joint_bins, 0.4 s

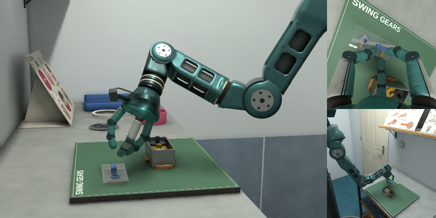R joints -16 21 97 43 -102 79, 522 214 84, 40 19 -90, 53 -84 6, 25, tips 0 -21 152, 18 10 152, -18 10 152. Torso joints 676. Base. Camera 8 1067 373, 42 -89 -19, -90 -43 0

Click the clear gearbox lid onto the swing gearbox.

126 129 125 127 128 121 44 128 128 128 128 128 128 128 128 128 128 128 128 128
